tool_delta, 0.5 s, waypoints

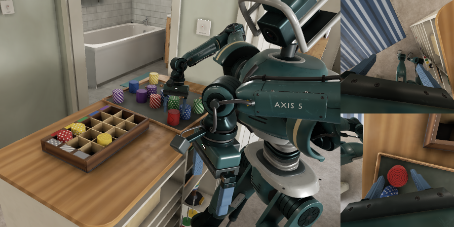R 52 588 1157, -4 97 -24, -99 0 17, 72. L 104 406 455, 0 100 0, -31 0 95, 110. Base. Camera 659, 3 46 89, 100 -6 0

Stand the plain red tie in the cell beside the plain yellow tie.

R500500500500500500476 L500500500 B500500500
